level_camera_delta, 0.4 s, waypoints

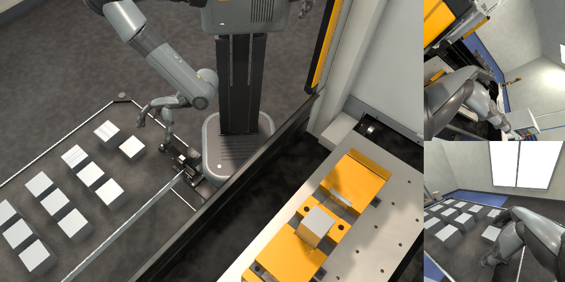R -222 911 610, -36 75 -55, -84 -1 54, 84, tips 17 -4 124, 28 97 125, 6 97 125, -13 41 67. L 140 531 732, -51 -6 -86, -84 -21 51, 96, tips 17 13 122, 29 -106 124, 6 -107 125, -18 -107 121. Camera 1987, -4 85 53, 100 5 0

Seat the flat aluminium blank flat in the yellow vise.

R441531540502520499499t500500500i500500500m500500500r500500500 L500500500500500500500
